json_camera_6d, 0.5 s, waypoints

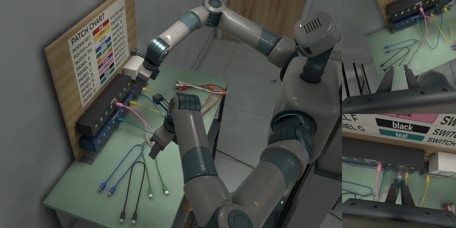R -149 -99 1409, -39 59 71, 34 -63 70, 14. L -46 121 1045, -32 54 78, 58 -54 61, 36. Base. Camera 1054, 2 -74 -67
{"right": {"position": [-0.149, -0.099, 1.409], "rotation": [-0.857, -0.514, -0.041, 0.343, -0.626, 0.700], "gripper": 0.014}, "left": {"position": [-0.046, 0.121, 1.045], "rotation": [-0.748, -0.649, 0.138, 0.580, -0.538, 0.611], "gripper": 0.036}, "base": [0.000, 0.000, 0.000]}

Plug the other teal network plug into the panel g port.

{"right": {"position": [-0.171, -0.092, 1.426], "rotation": [-0.854, -0.518, -0.044, 0.343, -0.626, 0.700], "gripper": 0.000}, "left": {"position": [-0.045, 0.120, 1.045], "rotation": [-0.748, -0.649, 0.138, 0.580, -0.538, 0.611], "gripper": 0.036}, "base": [0.000, 0.000, 0.000]}
